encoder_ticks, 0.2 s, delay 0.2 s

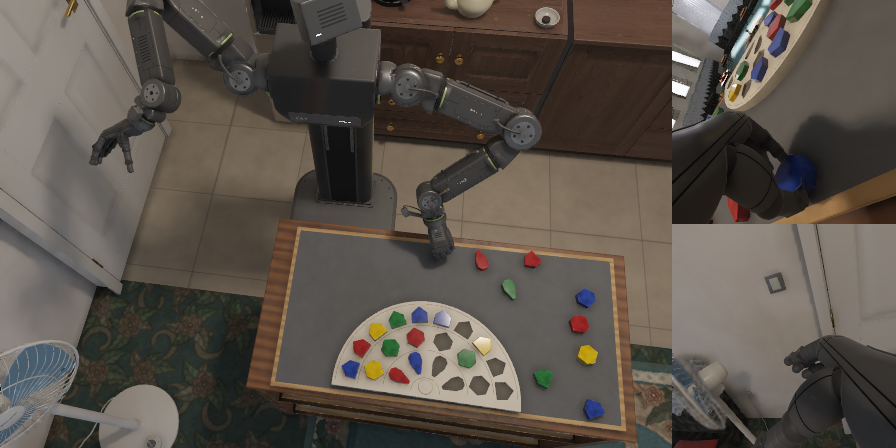R joints 30 139 -21 140 -117 63 -8, 395 -458 468, 84 -10 -53, -15 -99 -6, 81, tips 13 -10 103, 18 89 104, 3 90 105, -11 90 102, -24 88 86. L joints 44 79 -93 129 7 -71 89, 353 354 31, -6 25 -97, -97 -25 0, 19, tips 12 -16 105, 12 -60 106, 5 -36 62, -8 -34 56, -18 -33 50. Torso joints 768. Base. Camera 976 200 1570, -40 -10 -91, -13 99 -5
2385,3628,1808,3636,711,2768,1952,81,13,-10,103,18,89,104,3,90,105,-11,90,102,-24,88,86,2548,2942,993,3518,2126,1240,3059,19,12,-16,105,12,-60,106,5,-36,62,-8,-34,56,-18,-33,50,768,0,0,2048

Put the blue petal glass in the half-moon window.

2386,3628,1807,3636,711,2768,1952,81,13,-10,103,18,89,104,3,90,105,-11,90,102,-24,88,86,2568,2974,1013,3561,2162,1225,3032,4,13,-27,102,14,-49,103,5,-36,58,-8,-34,52,-18,-33,47,768,0,0,2048
